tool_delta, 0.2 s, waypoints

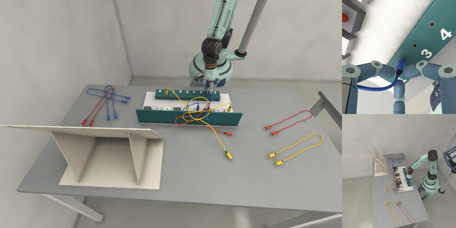R 210 609 726, 10 99 -7, 2 7 100, 17, tips 0 -16 132, 14 8 133, -14 9 132. Base. Camera 688, -2 74 67, 100 2 0

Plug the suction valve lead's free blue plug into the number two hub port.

R499498500500500500492t500504500i496497500m504497500
